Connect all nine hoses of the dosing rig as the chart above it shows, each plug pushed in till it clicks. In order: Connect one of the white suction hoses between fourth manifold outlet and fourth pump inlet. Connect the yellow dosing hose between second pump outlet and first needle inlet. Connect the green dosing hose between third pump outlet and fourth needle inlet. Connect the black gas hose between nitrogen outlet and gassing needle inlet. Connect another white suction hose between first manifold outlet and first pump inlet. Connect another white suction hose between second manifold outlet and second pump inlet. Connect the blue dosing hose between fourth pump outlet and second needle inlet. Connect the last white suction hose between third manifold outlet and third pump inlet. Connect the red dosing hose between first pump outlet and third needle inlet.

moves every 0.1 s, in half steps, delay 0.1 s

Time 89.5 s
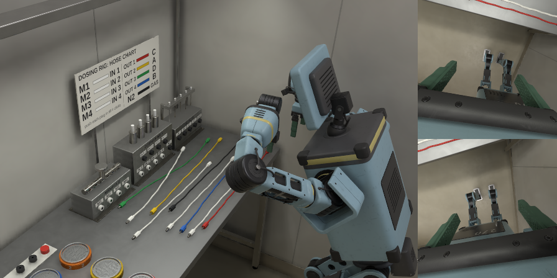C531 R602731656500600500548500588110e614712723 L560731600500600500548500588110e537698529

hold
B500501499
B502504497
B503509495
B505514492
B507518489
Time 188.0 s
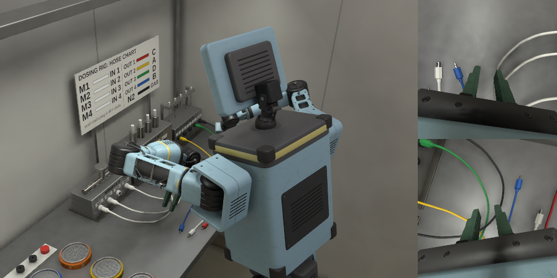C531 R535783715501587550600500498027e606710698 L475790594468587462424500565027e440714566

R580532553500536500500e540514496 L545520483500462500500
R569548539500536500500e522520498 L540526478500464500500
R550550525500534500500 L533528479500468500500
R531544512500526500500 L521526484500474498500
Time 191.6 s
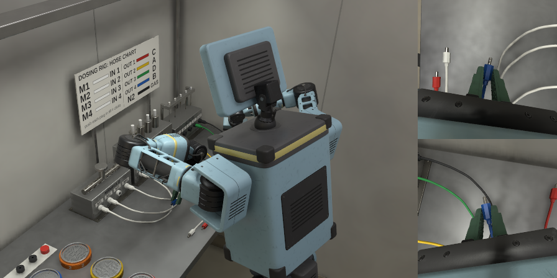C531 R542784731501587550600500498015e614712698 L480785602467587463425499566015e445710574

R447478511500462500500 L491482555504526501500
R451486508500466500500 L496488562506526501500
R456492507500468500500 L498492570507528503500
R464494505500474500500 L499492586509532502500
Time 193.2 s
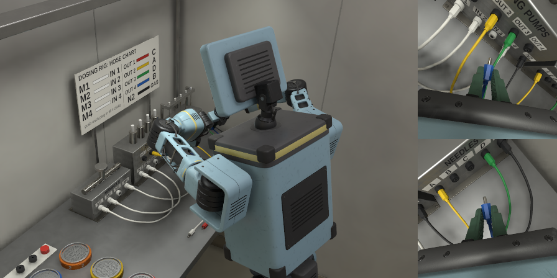C531 R511778735467587538575500566015e602709698 L479776682456584532517473595015e471709598

R443520509500462500500 L492506563510524498500
R440542514502464500500 L484516564513528495500
R440560516502466500500 L475522566515530495500
R452562514500474500500 L472524555515526495500
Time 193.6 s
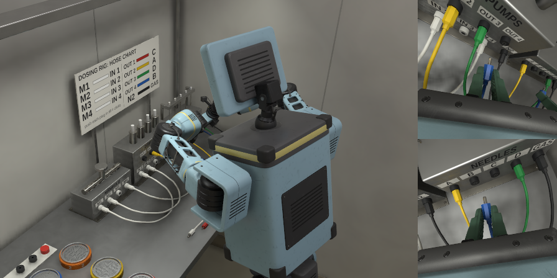C531 R500785738459586529557500582015e594713698 L477779694465582545533465588015e472712599

R465550511500482500500e455534489 L477520539513520495500
R483528505e474516493 L487512519
L497504505
hold
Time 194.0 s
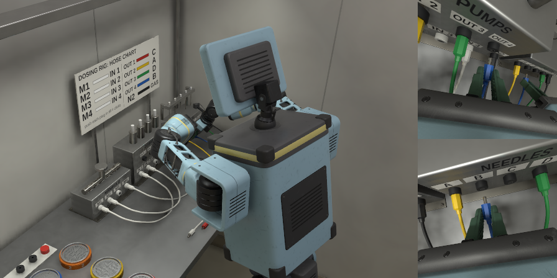C531 R493794739456586524548500588015e584721696 L473782701472579555542458581015e472719598

L500500500500500500500
R500502500500498500500
hold
hold
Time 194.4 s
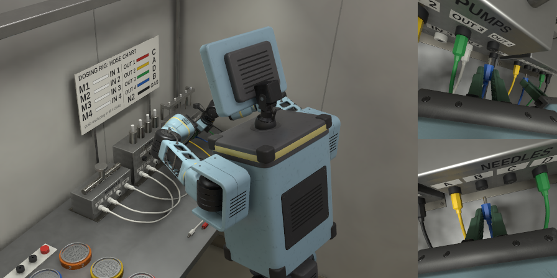C531 R493794739455586524547500588015e584721696 L473782701472579555542458581015e472719598

R489498506 L491500506500502500500
R480498512 L482500510
R478500511 L480502510
R483500507 L480500512
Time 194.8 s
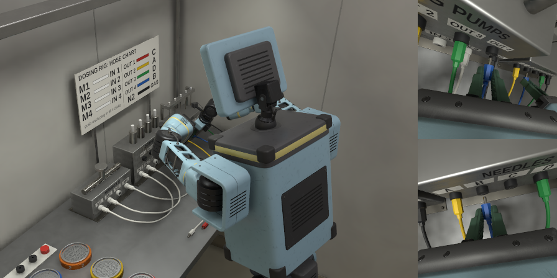C531 R490794741456586524547500588015e580722694 L469783703473579555542459580015e473720599

R489500504 L478500515
R493500505 L469500516500500500500
R491500508 L460500522
R489500508 L458500523
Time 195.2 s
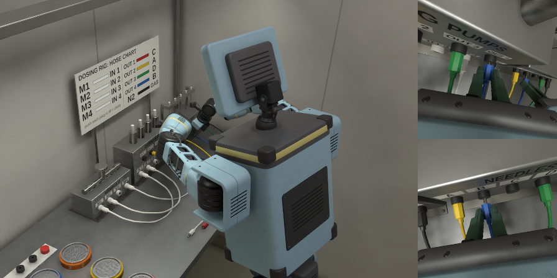C531 R489793741456587524547500588015e577724693 L467782704475581554542459581015e476722600

R485500509 L456502523
R482500512
R476500515
R471500518 L467500519
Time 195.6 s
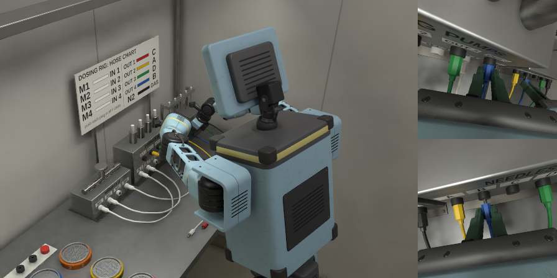C531 R488793742457587523547500588015e576724693 L466782705475581553542460581015e478722601

R467500521 L476500513
R464500524 L487500509
R464500524 L493500505
R473500518 L495500505
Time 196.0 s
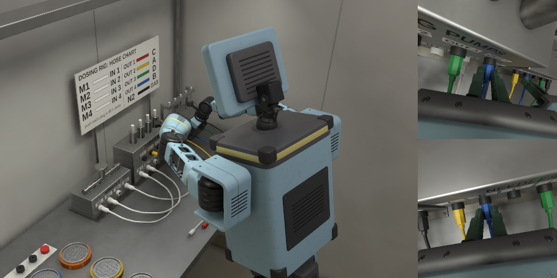C531 R487793743458588521546500589015e571725691 L466782705474580554543459581015e477722601

R495506505500500500500 L495506505498500498500 B500500500
L493506505498500498500
L493506504
hold
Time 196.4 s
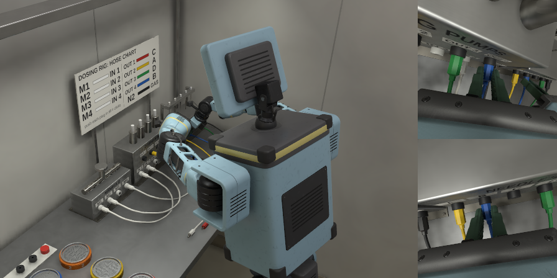C531 R487793743458588521546501589015e572725691 L466782705474580554542459581015e476722600

hold
R493506505500500500512 L493506505500500500512
hold
hold
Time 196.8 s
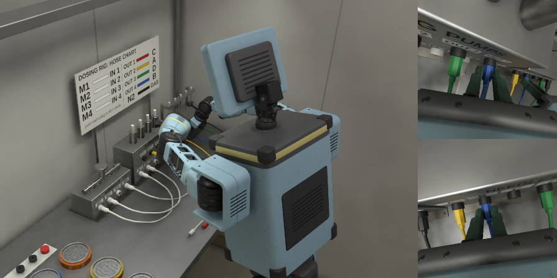C531 R486794743458588521546501589022e572725691 L466783705474580554542459581027e476722600

hold
R505488497 L505488493
R513472491 L510472480
R524454487500504500500 L513462463496496501500
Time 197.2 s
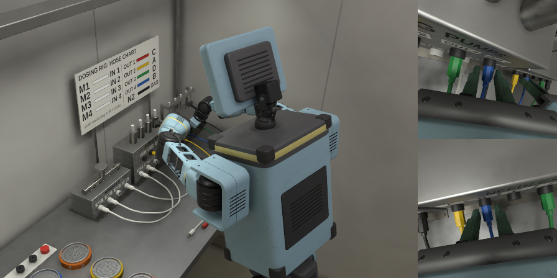C531 R487792743458588521546501589027e574724692 L467781704474580554542459581027e473720599

R541442480500510500500 L519466441486484503500
R553442471502520502500 L522476426481476506500
R559456468502528502500e573448518 L524486426477472507500
R555472469500532502500e559458511 L520494429475472507500
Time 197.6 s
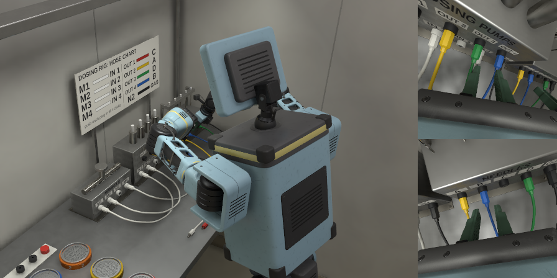C531 R498780737461588528558500582027e590713697 L471775690464585540530470591027e468710596

R549482470500534502500 L519498431475472507500
R547486472500534502500 L518498429477470507500
R551490471500534502500 L522498426477470507500
R551496469500536502500 L522502424476470505500
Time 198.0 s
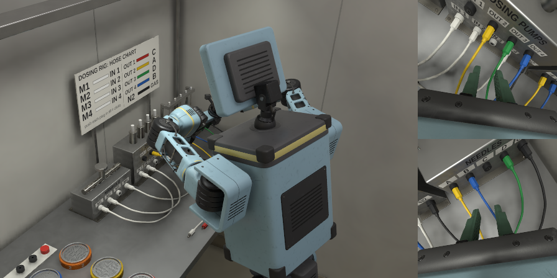C531 R509777731468587538577500564027e600708698 L475774674454587516511488599027e470706597

R551500469500536502500 L522504418478468504500
R551506469500534500500e524494499 L520510408484466503500
R553512469500534500500e524496499 L519516400490464502500
R555516469500536500500e522504500 L518522394494464501500
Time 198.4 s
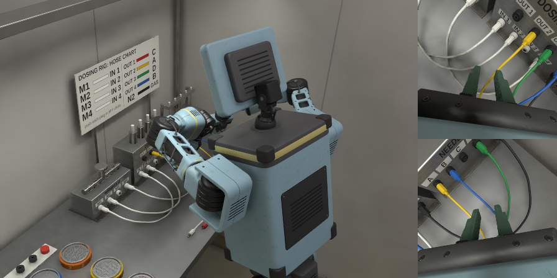C531 R520778724479587545591500542027e606707698 L479776655451587495487498599027e467705596

R555522469500536500500e516508499 L517526393496464501500
R553522469500534500500 L518524394498466500500
R555524467500534500500 L518526394498466498500
R556526466500534500500 L517528393498464498500
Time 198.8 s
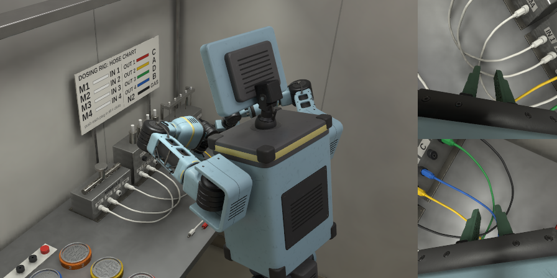C531 R531782718490586549598500520027e609709698 L483781635453586483465499594027e462706591

R555522467500534500500 L517526393500464500500
R556524466500534500500e510510500 L517526393500466500500
R555524467500534500500e510508500 L518528394498466498500
R555524467498536500500e510512498 L520528394498464498500
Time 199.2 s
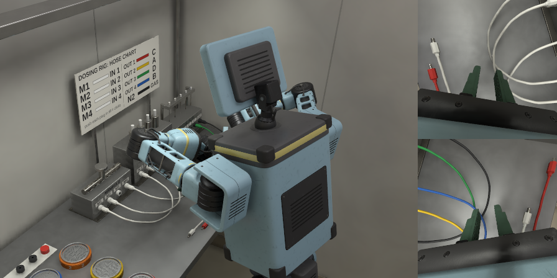C531 R544787711503586550600500494027e612712698 L487786612459587472442499582027e453710584

R553524469498536500500 L520526398500464500500
R554530473500534500500 L524530405498464500500
R553534477500534500500 L527534421498464498500
R545532483500532500500 L529534441500466498500
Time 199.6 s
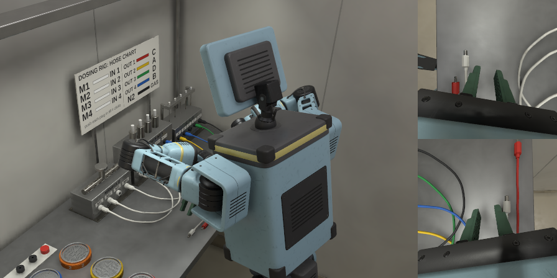C531 R555793705515586548595501468027e615715697 L491792590468587461423500563027e447716577

R536528487500526498500 L527530462500472500500e497526495
R525520493500518500500 L520522480500480500500
R512510498500508500500
R502502500 L502502500
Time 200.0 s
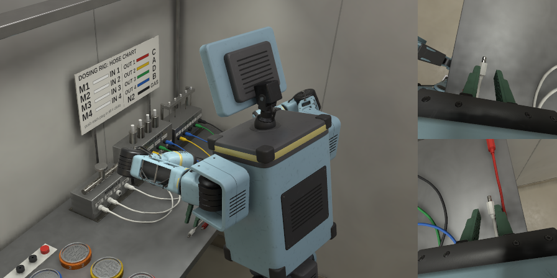C531 R562798702524586544588500452027e617719697 L497798583476587456412500548027e446722574

hold
hold
R509516502e502500500 L505520493
R515532505e504504499 L510540488
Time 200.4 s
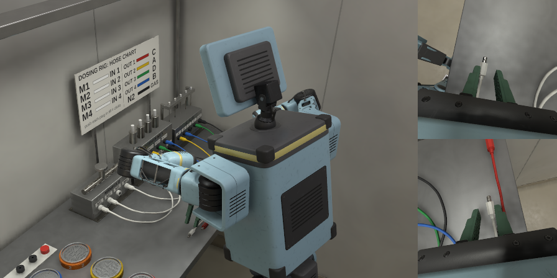C531 R563800702524586544588500452027e617719697 L497800582476587456412500548027e446724574

R511534506498500500500 L506540489
R505526505 L499530494
L498516498
R500504500 L500506500
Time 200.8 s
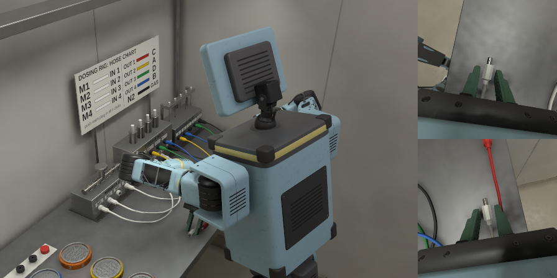C531 R565805703524587543588500452027e617721697 L498807581476587456412500548027e447728575

hold
R500500500500500500473 L500500498498500500473
R500500500
L500500500
hold
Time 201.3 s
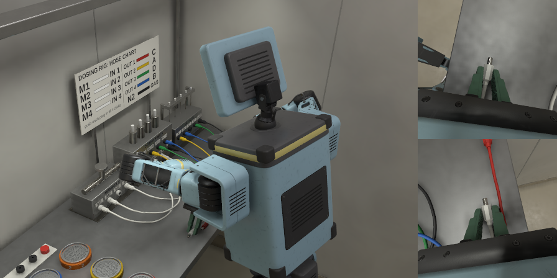C531 R564805703524587544588500452016e617721697 L497807581476586455412500548016e447728575

R500486498 L502486502
R496462493 L504462507
R495458493 L504458507
R497478496 L503478504
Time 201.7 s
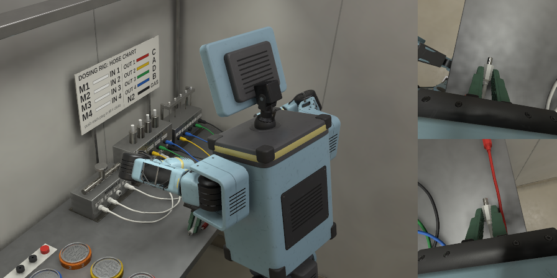C531 R564802703524587544588500452015e618720697 L498803581476586456412500548015e447726575

R500496498
hold
hold
hold
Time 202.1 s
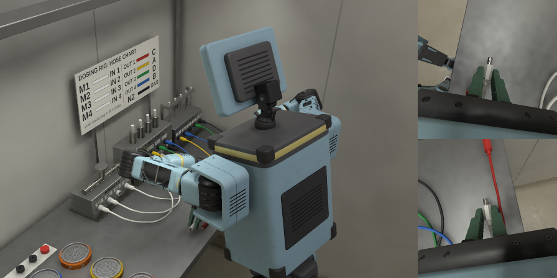C531 R564799702524587544588500452015e618719697 L498800582476586455412500548015e447725575

R484490503500492500500 L489490508502508500500
R467480507500482500500 L475480517502518500500
R449470510500472500500 L462470526500526500500
R441464512500466500500e476478505 L453466532500534500500
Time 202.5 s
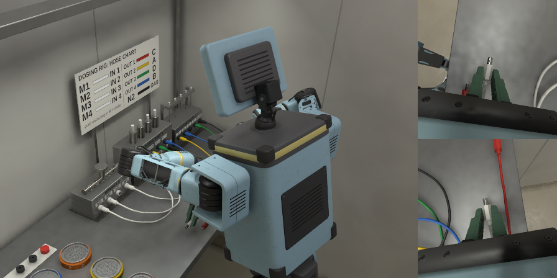C531 R558795703518587546593500464015e616717697 L493796585471587459419500558015e446720575

R437462511500464500500e476474505 L450464536500538500500
R436464507500464500500e476480503 L448464537500538500500
R439470500500466500500e476484503 L446470535500538500500
R438474496500466500500e472484502 L445476533500538500500
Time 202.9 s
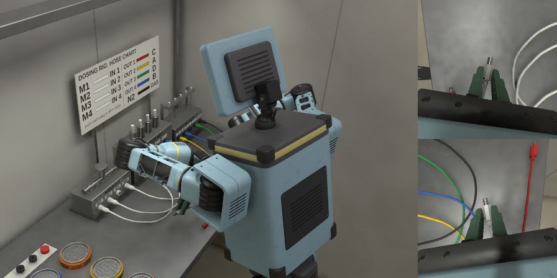C531 R545788705507587549599500487015e612713698 L483789592462587468436500576015e444713573

R439478490500468500500 L445484533500538502500
R438478484500470502500 L447488533500538502500
R434484476500468500500 L454494526500534500500
R425482472500466500500 L460494522502528500500
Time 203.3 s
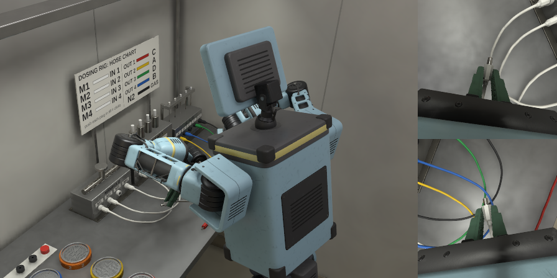C531 R532783702494587550599500511015e605711698 L472786599454586480460500592015e442707569

R420482469500464500500e449486498 L467496519500522500500
R418482467500462500500e446484496 L469498516500520500500
R418482465500460500500e448488494 L469498518500522500500e493484485
R416480466500462502500e449490492 L469498518500522500500
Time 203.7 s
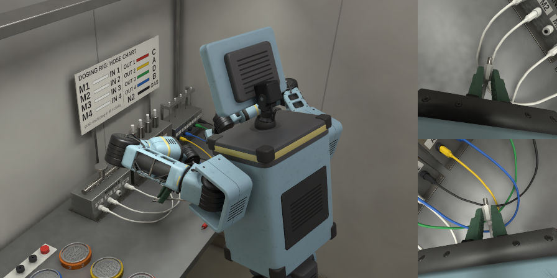C531 R515780695481587546592500538015e594708698 L464786603451587488476500597015e440704564

R418482465500462500500e451490489 L471498518500522500500
R418484465500462500500e451492489 L471498516502522500500
R417482464500462500500e453492487 L469498516502520500500
R419482463500462500500e452492485 L469500516500520500500
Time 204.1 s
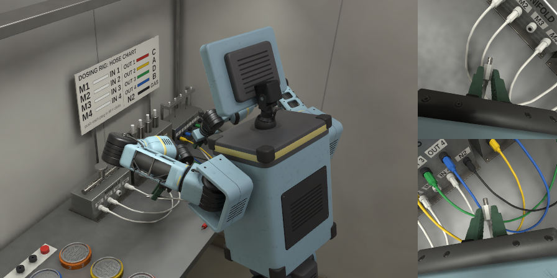C531 R496776687468586539577500563015e583706696 L458785607450587497493500600015e438701561

R422480467500462502500e456492484 L465494521500524500500
R429488469498466500500e458498486 L462500522500528500500
R436496474500470500500 L455502527500532500500
R441508481500476500500 L449508531500536500500
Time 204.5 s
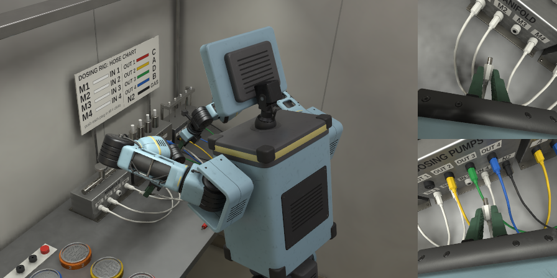C531 R480772680459586529558500582015e573705692 L450785611450587506513500599015e436699556

R445534491500482500500 L445518533500538500500
R447558500500486500500 L445530533500536500500
R453582511e459548480 L451540528502528500500e487538478
R461590518e461552477 L458544525502522500500e491546484
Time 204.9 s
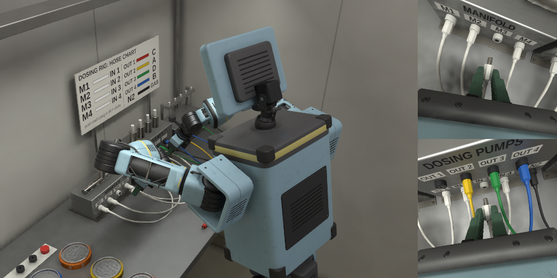C531 R468782679456587523547500588015e564710688 L438790618454587519538500592015e434701550

R471582518e469550480 L463542520500514500500e495536495
R478560515 L471534518500508500500
R489534508 L485522509
hold
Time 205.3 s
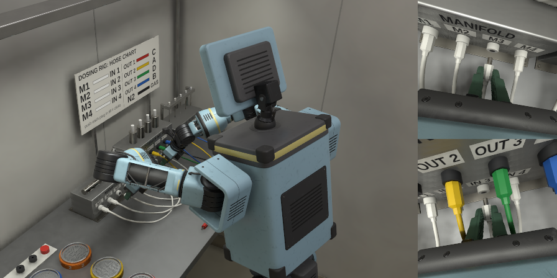C531 R462797682456587523547500588015e557721684 L430799622456587523547500588015e433709548

hold
R502500502500498500500
hold
R500500500500500500500
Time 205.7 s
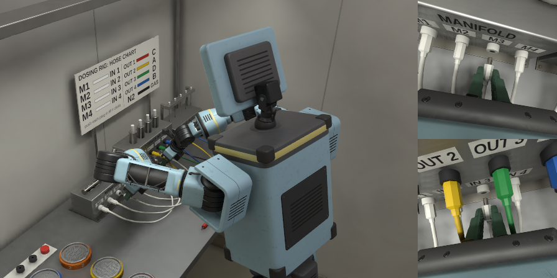C531 R462798682455586523546500589015e557722684 L430799622456587523547500588015e433709548

hold
hold
hold
hold
R495500505 L493500505500502500500
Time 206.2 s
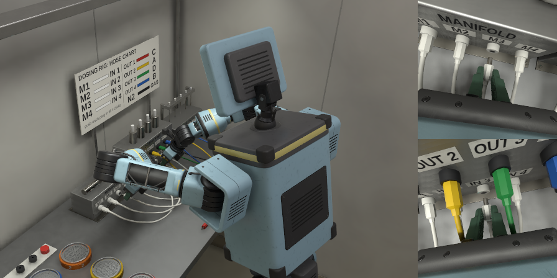C531 R462798682455586523546500589015e556721684 L430799622456587523547500588015e433709548

R487500507 L485500509
R483500507 L484500509
R485500507 L484500509
R489498506 L476500515
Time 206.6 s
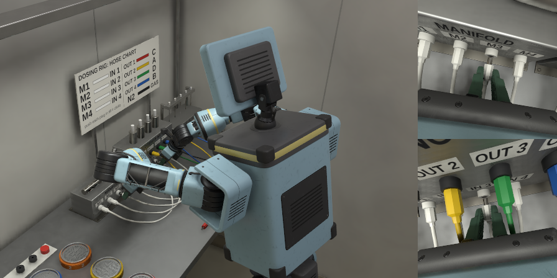C531 R459798683455587523546500589015e554722682 L427799624456587524547500588015e433709549

R493500505 L469498518
R491500506 L462500522
R489500506 L456500523
R485500509 L458500523
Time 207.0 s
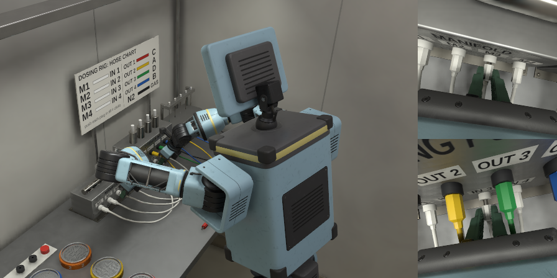C531 R458798683456587523546500589015e554723681 L426799625458588522547500588015e433710550

R482500512 L463500520
R476500513 L463500520505502507500
R471500518 L467500519
R467500519 L476500513
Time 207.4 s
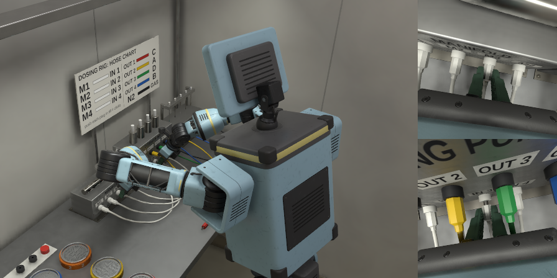C531 R457798684457587522546500589015e552723680 L425799626459588522548500588015e433710550

R462500522 L487500509
L491500508
R473500518 L495500505
R495504503500500500500 L495504503500500498500
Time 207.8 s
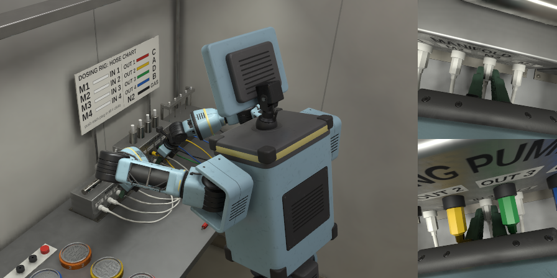C531 R456798685459588522546500589015e551724679 L425799626457587523548500588015e433710550

hold
hold
hold
hold
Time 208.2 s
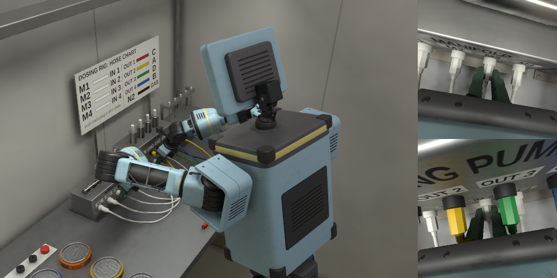C531 R456798685459589522546500589015e551724679 L425799626458588523548500588015e433710550

R493506504500500500510 L492506502500500500512
R492504502500500500505
R492504502 L496504501
hold
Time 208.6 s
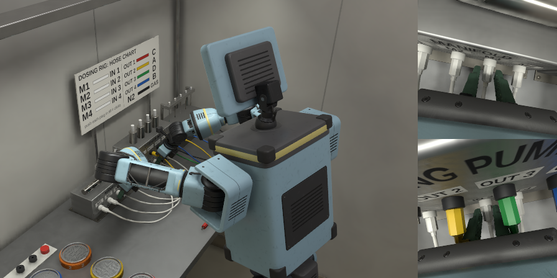C531 R456798685459588522547500588023e551724679 L424799626458588523548500588027e433710550

R500494498 L502492498
R509474494 L509476494
R522442485 L526460487500496500500
R533410479e535438530 L547454478500486502500
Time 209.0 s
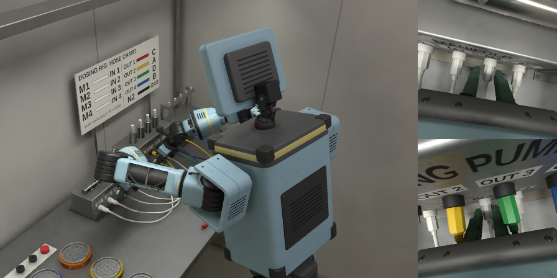C531 R457797685459589521546500589019e552723680 L425797625458588523548500588027e433709548

R545394479500502502500e543428532 L558462474500476502500
R556398483500508502500e553432532 L558474476500472502500
R575434497500516498507e559450531 L557486480498470500500
R587460515500528500500e566466532 L555490481498468500500
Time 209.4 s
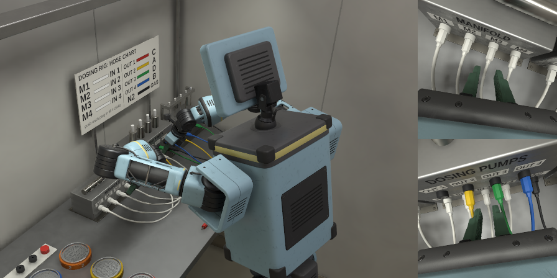C531 R468775680459588524550500587020e565707689 L437789620453587515531500595027e434704551

R595480528500536502500e569478529 L555490481500468502500
R598494533500538502500e568488525 L555492479500470502500
R597498536502538502500e566492522 L555492481500470500500
R595504536502538502500e565498518 L557496480500470500500
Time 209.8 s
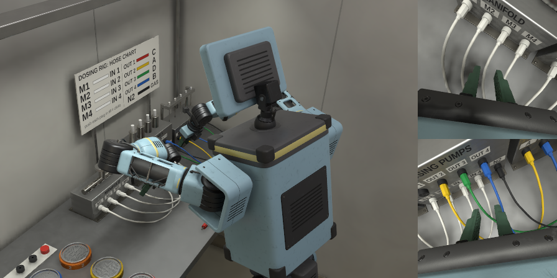C531 R486771686464587533568500574027e576704693 L448787616450587505511500599027e436704557

R596508540500538500500e566502515 L557500478500470500500
R598510544500538500500e570504515 L559500480500468500500
R601520545500536500500e572512512 L561508478498468500500
R600524549500534500500e575514507 L559506480500470500500
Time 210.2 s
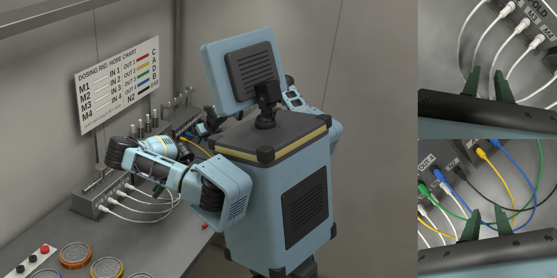C531 R507773695474587543586500551027e591704697 L461786612450587494487500599027e439707565

R598524552500534500500e574512504 L559506480500470500500
R598528550500532500500e571514500 L561510480500470500500
R598528550500532498500e573516496 L561510480500470500500e526512540
R596524550500532500500e570514492 L561506480500470500500e533492542
